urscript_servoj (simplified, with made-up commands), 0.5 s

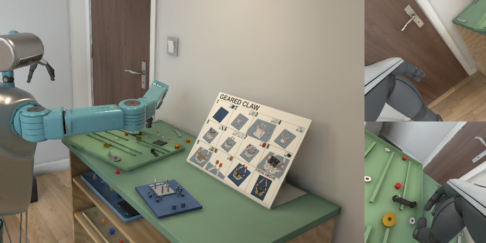R joints 112 34 -85 66 110 -66 -35, 685 -162 54, -1 0 -100, 43 90 0, 8, tips 18 31 107, 18 64 108, 7 43 74. L joints 6 99 48 114 98 -83 23, 491 392 205, 0 0 -100, -99 15 0, 96, tips 15 12 123, 21 -106 124, 4 -106 125. Torso joints 109. Base. Camera -386 -1287 574, 73 62 -30, 66 -75 5
right: servoj([1.9513, 0.5938, -1.4788, 1.1548, 1.9161, -1.1493, -0.6146])
right: rq_move(235)
right: set_thumb([0.018, 0.031, 0.107])
right: set_index([0.018, 0.064, 0.108])
right: set_middle([0.007, 0.043, 0.074])
left: servoj([0.1103, 1.7196, 0.8319, 1.9834, 1.7174, -1.4469, 0.3952])
left: rq_move(0)
left: set_thumb([0.015, 0.012, 0.123])
left: set_index([0.021, -0.106, 0.124])
left: set_middle([0.004, -0.106, 0.125])
set_torso([0.109])
set_base([0.000, 0.000, 0.0000])

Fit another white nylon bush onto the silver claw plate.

right: servoj([1.9294, 0.5708, -1.4781, 1.1261, 1.9142, -1.1357, -0.6478])
right: set_thumb([0.017, 0.031, 0.107])
right: set_index([0.018, 0.063, 0.107])
left: servoj([0.1101, 1.7184, 0.8317, 1.9831, 1.7176, -1.4463, 0.3945])
set_base([0.000, 0.000, -0.0001])
